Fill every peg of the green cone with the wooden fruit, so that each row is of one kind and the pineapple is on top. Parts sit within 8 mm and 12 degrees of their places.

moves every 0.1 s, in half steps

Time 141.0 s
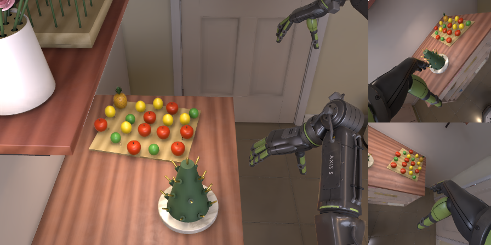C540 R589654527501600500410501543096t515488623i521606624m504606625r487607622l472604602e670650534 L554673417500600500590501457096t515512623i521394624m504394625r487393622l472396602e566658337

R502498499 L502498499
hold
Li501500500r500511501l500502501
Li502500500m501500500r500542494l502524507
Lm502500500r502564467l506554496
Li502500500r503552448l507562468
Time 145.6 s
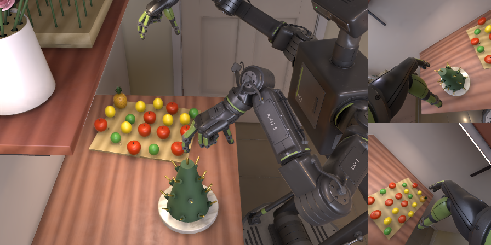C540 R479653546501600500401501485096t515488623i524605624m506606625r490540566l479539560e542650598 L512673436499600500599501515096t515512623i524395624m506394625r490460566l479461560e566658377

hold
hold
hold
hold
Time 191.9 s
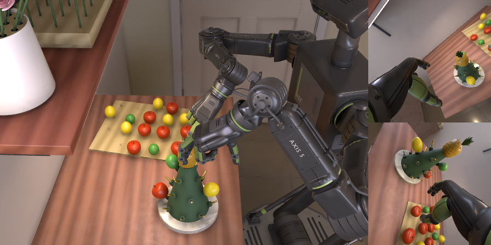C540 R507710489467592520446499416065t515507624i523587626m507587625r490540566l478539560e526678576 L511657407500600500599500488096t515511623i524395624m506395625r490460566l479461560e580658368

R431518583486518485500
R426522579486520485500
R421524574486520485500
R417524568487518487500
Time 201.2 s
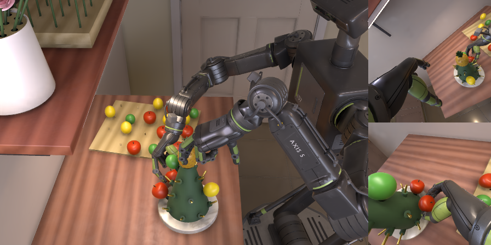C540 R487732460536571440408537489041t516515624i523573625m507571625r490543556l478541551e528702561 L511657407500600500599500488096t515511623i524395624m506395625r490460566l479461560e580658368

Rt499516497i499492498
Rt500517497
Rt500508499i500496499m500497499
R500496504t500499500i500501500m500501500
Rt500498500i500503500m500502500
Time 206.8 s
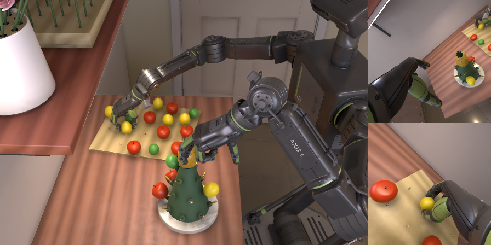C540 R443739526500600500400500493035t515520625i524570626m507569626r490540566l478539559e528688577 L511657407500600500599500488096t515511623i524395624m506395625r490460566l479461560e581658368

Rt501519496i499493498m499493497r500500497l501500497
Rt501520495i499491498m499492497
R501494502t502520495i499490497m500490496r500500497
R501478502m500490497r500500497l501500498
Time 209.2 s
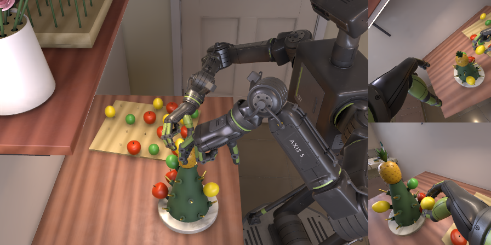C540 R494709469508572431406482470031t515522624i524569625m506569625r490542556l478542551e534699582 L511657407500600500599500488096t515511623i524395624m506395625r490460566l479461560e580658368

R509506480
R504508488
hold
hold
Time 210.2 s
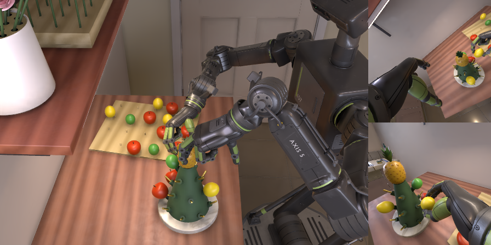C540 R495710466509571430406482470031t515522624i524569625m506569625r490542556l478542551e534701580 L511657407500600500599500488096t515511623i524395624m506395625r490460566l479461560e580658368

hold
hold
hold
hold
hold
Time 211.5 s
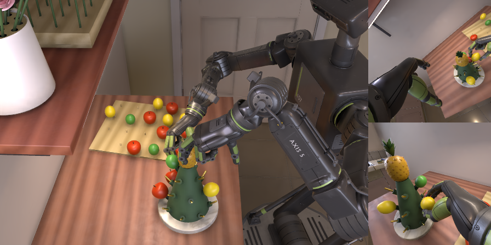C540 R496714460509571430407481470031t515522624i524569625m506569625r490543556l478542551e534705575 L511657407500600500599500488096t515511623i524395624m506395625r490460566l479461560e580658368

R503512489
R503510489
R503506493
Re498498497
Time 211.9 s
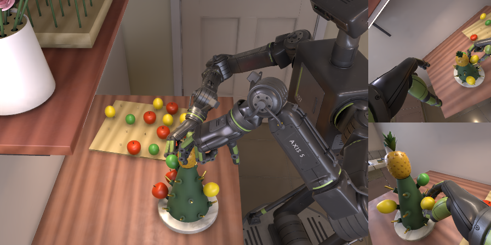C540 R496717458509571430407481470031t515522624i524569625m506569625r490543556l478542551e534706572 L511657407500600500599500488096t515511623i524395624m506395625r490460566l479461560e580658368

R502498503
hold
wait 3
Rt501517496i499492498m500490496
R500496504t500508499i499496500m500496499
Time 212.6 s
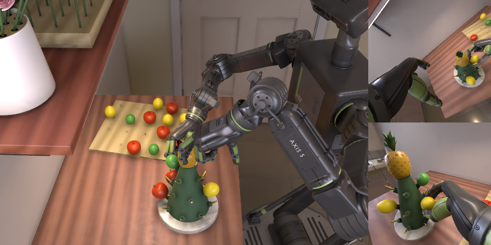C540 R496717458509571430407481470031t515522624i524569625m506569625r490543556l478542551e534706573 L511657407500600500599500488096t515511623i524395624m506395625r490460566l479461560e580658368

Rt500499500i500501500m500501500
R501494506t500498500i500503500m500503500
Rt500496500i500505500m500504500
R502492508t500489500i500513500m500513500r500499502l500499501
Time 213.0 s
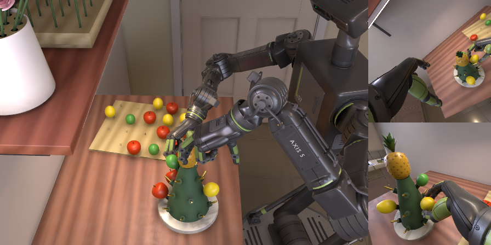C540 R496716459509571430406481470039t515519624i524573626m506572625r490543556l478542551e534706573 L511657407500600500599500488096t515511623i524395624m506395625r490460566l479461560e580658368

R500482516t500490500i500511500m500511500r500498506l501497503
R496474528t500494500i500507500r500499505l501498506
R489474544t500499500r500499503l500499504
R478480557501504502500r500500502l500500502
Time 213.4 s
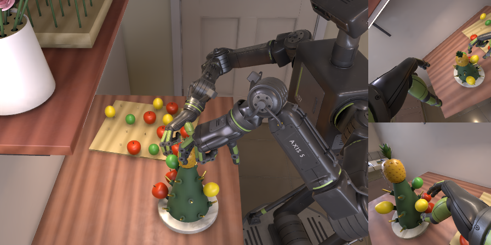C540 R494712466508571430406481470056t515511624i524582626m506582625r490541561l478540556e534702578 L511657407500600500599500488096t515511623i524395624m506395625r490460566l479461560e580658368

R466498567508510502500r500500502l500500502e511476542
R454516572515516505500r500500502e510478536
R446524572519520505500r500500502
R442526575521522504500r500500502l500500502
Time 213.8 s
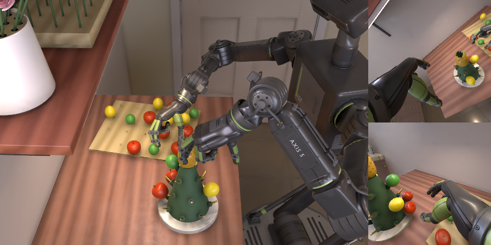C540 R483715481498578438404481480056t515511625i524582626m506582625r490541564l478540558e537698586 L511657407500600500599500488096t515511623i524395624m506395625r490460566l479461560e580658368

R440524576521520504500
R437524578521518504500r500500502
R435520579521516504500r500499501
R437516578519514505500l501499501
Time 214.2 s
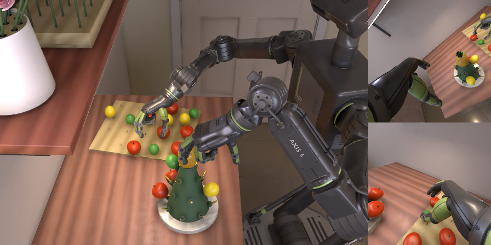C540 R468721498488587451402481489056t515511625i524582626m506582625r490541566l478540559e538695590 L511657407500600500599500488096t515511623i524395624m506395625r490460566l479461560e580658368

R436514580519512505500e499478510
R435512581521512504500
R435508581521510504500
R438508579519508505500
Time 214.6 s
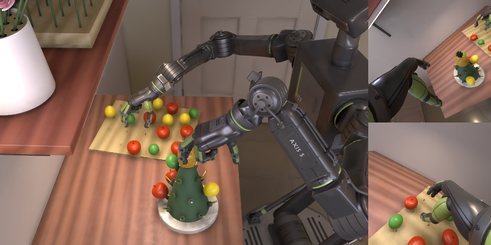C540 R453724516483593466402480494056t515511625i524582626m506582625r490540566l479539560e538691591 L511657407500600500599500488096t515511623i524395624m506395625r490460566l479461560e581658368

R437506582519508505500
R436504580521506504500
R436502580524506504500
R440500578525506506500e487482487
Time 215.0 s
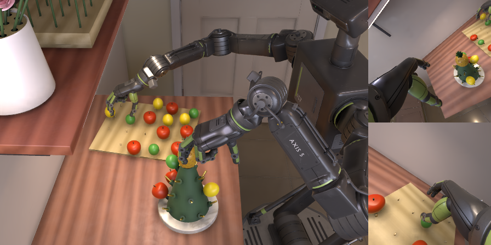C540 R439726534479596482403478495056t515511625i524582626m506582625r490540566l479539560e536689590 L511657407500600500599500488096t515511623i524395624m506395625r490460566l479461560e581658368

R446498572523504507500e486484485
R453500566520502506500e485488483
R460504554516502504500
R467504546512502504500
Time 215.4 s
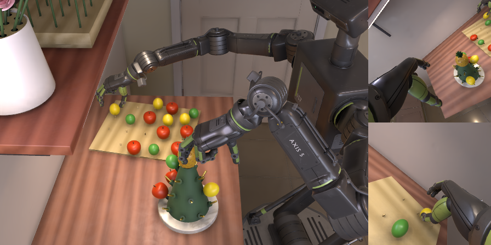C540 R428727547475597496403475493056t515511625i524582626m506582625r490540566l479539560e533686587 L511657407500600500599500488096t515511623i524395624m506395625r490460566l479461560e581658368

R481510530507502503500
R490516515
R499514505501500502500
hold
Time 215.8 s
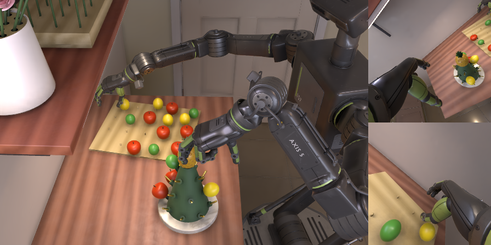C540 R426730551474597498404474493056t515511625i524582626m506582625r490540566l479539560e532687585 L511657407500600500599500488096t515511623i524395624m506395625r490460566l479461560e581658368

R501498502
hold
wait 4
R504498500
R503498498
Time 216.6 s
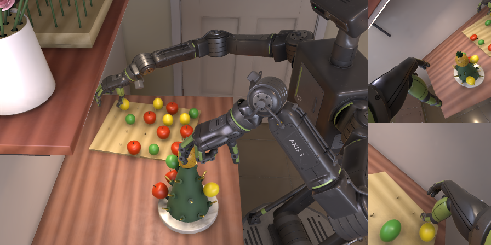C540 R426730551474597498404474493056t515511625i524582626m506582625r490540566l479539560e532687585 L511657407500600500599500488096t515511623i524395624m506395625r490460566l479461560e581658368

hold
hold
R503496501
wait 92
R514494508498504504500
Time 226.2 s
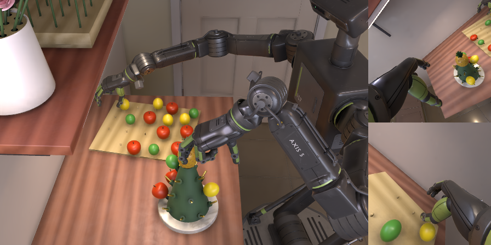C540 R426730550474596498404474493056t515511625i524582626m506582625r490540566l479539560e532687585 L511657407500600500599500488096t515511623i524395624m506395625r490460566l479461560e581658368

R526490520496508509500
R540496532
R548502537
R545496536501498497500
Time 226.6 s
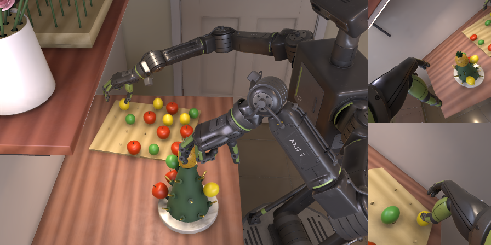C540 R434729557470595498405470497056t515511625i524582626m506582625r490540566l479539560e539688595 L511657408500600500599500488096t515511623i524395624m506395625r490460566l479461560e581658368

R537490531502494492500
R523496519502494492500
R512506509
R507508503
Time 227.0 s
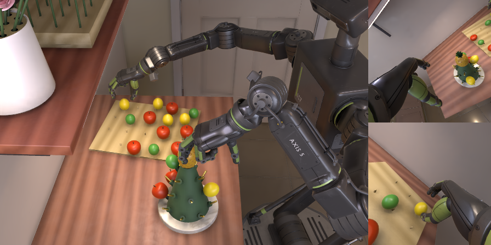C540 R438730561474597498404474493056t515511625i524582626m506582625r490540566l479539560e543687600 L511657407500600500599500488096t515511623i524395624m506395625r490460566l479461560e581658368

hold
hold
hold
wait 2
R501514502t500505500i500496500m500495500
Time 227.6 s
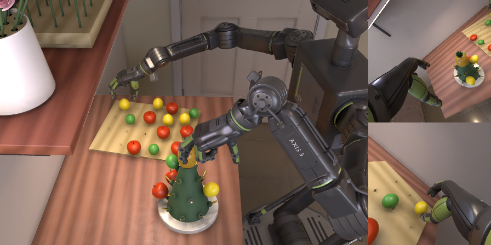C540 R438730561474596498404474494056t515511625i524582626m506582625r490540566l479539560e543687600 L511657407500600500599500488096t515511623i524395624m506395625r490460566l479461560e581658368

R501528502e494504494
R500534500t500505500i500495500m500495500
R500530500t500504500i500495500m501495500
R503526501t500504500i500494500m501495500
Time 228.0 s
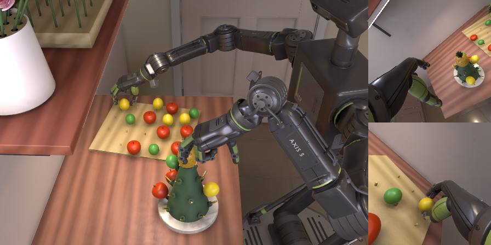C540 R438738561474597498404474494044t515517625i524576626m506576625r490540566l479539560e543688599 L511657407500600500599500488096t515511623i524395624m506395625r490460566l479461560e581658368

R503514501t500504500i500494500m500495500
R502506499t500504500i500494500m500495500
Rt500504500i500493500m500495500
Rt500505500i500493500m500495500
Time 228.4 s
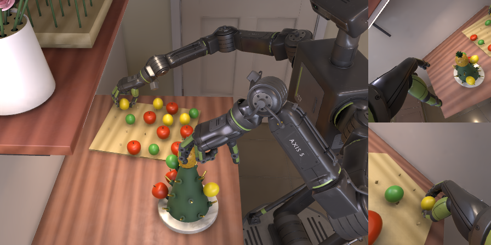C540 R438739561474597498404474494035t515520625i524569626m507570625r490540566l479539560e543689598 L511657407500600500599500488096t515511623i524395624m506395625r490460566l479461560e581658368

Rt500501500i500498500m500499500
Rt501509498i499496498m500497498r500500499l500500499
R503494501t501516496i499493497m500494497r500500497l500500497
R503478501t502521495i499490497m499492497l501500497
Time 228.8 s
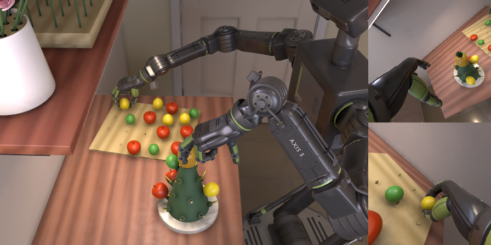C540 R438739561474597498404474494032t515522624i524568625m507569625r490540564l479539558e543689598 L511657407500600500599500488096t515511623i524395624m506395625r490460566l479461560e581658368

R503460498500498500500t501519496r500500497
R509450480498496497500m500491498r500500497l501501497
R516450457495492491500
R524462432491488485500r500500497
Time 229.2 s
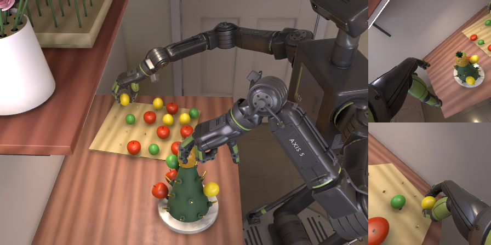C540 R440729555478597494403478490031t515522624i525567625m506569625r491540561l479540555e542686599 L511657408500600500599500488096t515511623i524395624m506395625r490460566l479461560e581658368

R532472413487486482500r500500497l500500498
R535478402487484482500
R535480399487486482500t502519495r499501498l500500498e473492470
R534484398487486482500e472494465
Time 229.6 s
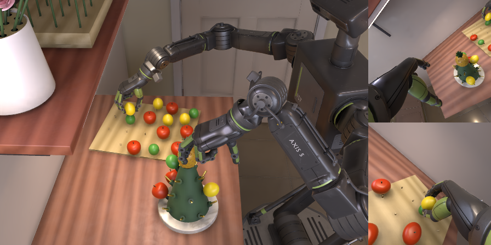C540 R448725534493598483402490481031t515522624i525567625m507569625r490540558l479540553e538684594 L511657407500600500599500488096t515511623i524395624m506395625r490460566l479461560e581658368

R532484399488488484500e472498461
R531482397488488484500r500501499l500501499e468496454
R531482397488488484500
R530482398488488484500
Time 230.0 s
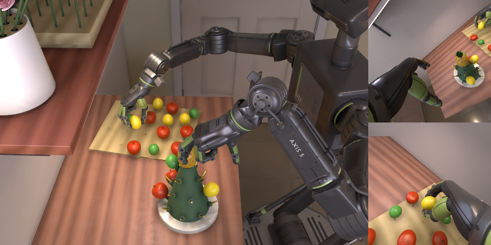C540 R456722511507597475404500472031t515523624i525567625m507569625r490541557l478541552e532684585 L511657407500600500599500488096t515511623i524395624m506395625r490460566l479461560e581658368

R528480399488490484500m499491497r500501499l500501499
R528478399488490484500
R527478397487488482500
R525478398486488480500e476494428
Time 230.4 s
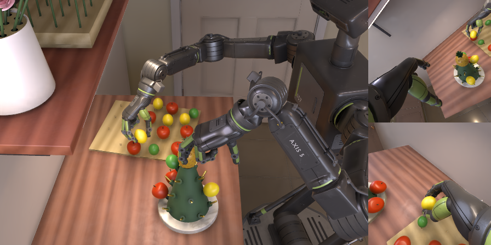C540 R462718488522592468407510463031t515523624i525567625m506569625r490542556l478542551e526684572 L511657407500600500599500488096t515511623i524395624m506395625r490460566l479461560e581658368

R525476398486488480500e478490425
R525474401484488482500e480494421
R523474402483488480500e483494414
R519476411485490483500
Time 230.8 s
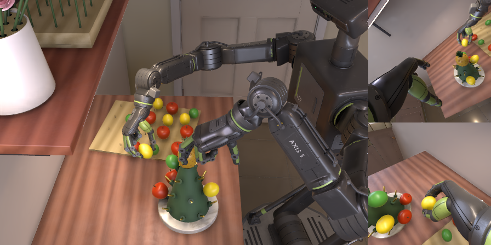C540 R468713466539583461413519454031t515523624i525567625m506569625r490542556l478542551e521682555 L511657407500600500599500488096t515511623i524395624m506395625r490460566l479461560e581658368

R520476418487492487500
R519478430493496492500
R518484445498498497500
R518494464
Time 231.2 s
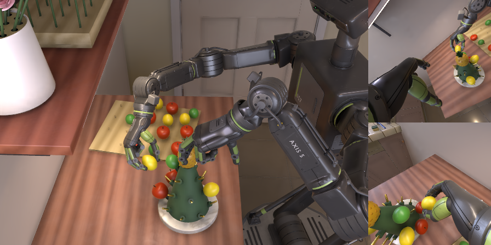C540 R472709451545579459416522450031t515523624i525567625m506569625r490542556l478542551e521680541 L511657407500600500599500488096t515511623i524395624m506395625r490460566l479461560e580658368

R519504481
R513506494
R506502499
R503500501
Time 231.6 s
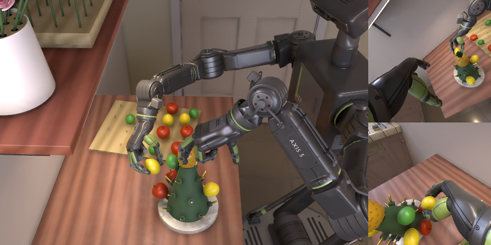C540 R474710450545579459416522450031t515523624i525567625m506569625r490542556l478542551e521681540 L511657407500600500599500488096t515511623i524395624m506395625r490460566l479461560e580658368

hold
hold
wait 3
R502496503
R503496505
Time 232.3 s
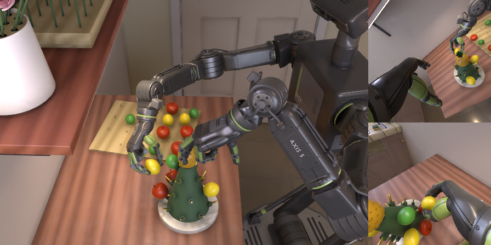C540 R474710450545579459416522450031t515523624i525567625m506569625r490542556l478542551e521681540 L511657407500600500599500488096t515511623i524395624m506395625r490460566l479461560e580658368

hold
R502498503
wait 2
Ri498490498r500501499
hold
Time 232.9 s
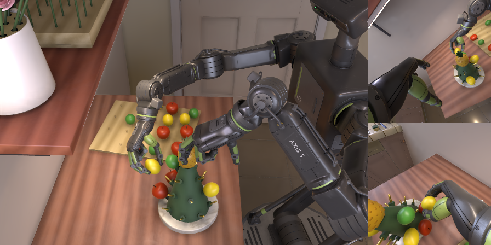C540 R474710450545579459416522450031t515523624i524568625m506569625r490542556l478542551e521681541 L511657407500600500599500488096t515511623i524395624m506395625r490460566l479461560e580658368

hold
R512498497503496501500
R522500494506494499500
R525506492504494500500
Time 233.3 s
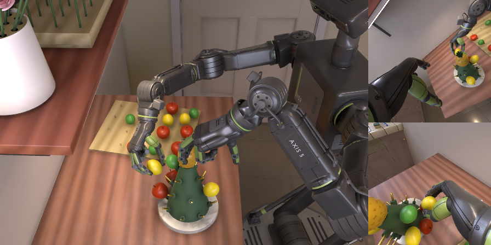C540 R476711449546580462417523449031t515523624i524567626m506569625r490543556l478542551e521681540 L511657407500600500599500488096t515511623i524395624m506395625r490460566l479461560e580658368

R524514493
R519516496500500500500
R515512498
R515510498
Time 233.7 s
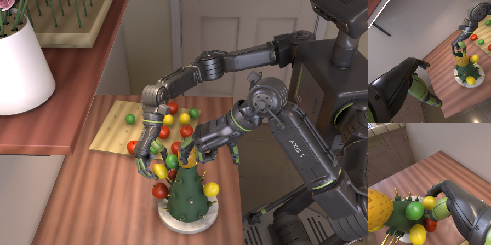C540 R480714447547580463418523448031t515523624i524567626m506569625r490543556l478542551e521683541 L511657407500600500599500488096t515511623i524395624m506395625r490460566l479461560e580658368

R515510498
R514512496
R512510497
R509506499
